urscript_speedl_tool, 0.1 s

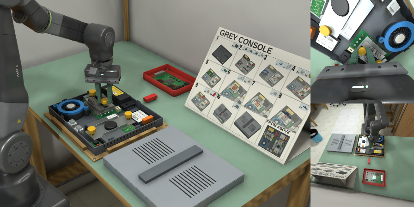R -170 679 1154, 0 100 0, -100 0 9, 23. Base. Camera 734, 0 52 86, 100 0 0

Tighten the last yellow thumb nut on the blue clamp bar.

speedl(in_tool([0.000, 0.000, 0.000, 0.00, 0.00, 0.21]), a=5)
rq_move(166)
set_base([0.000, 0.000, 0.00])
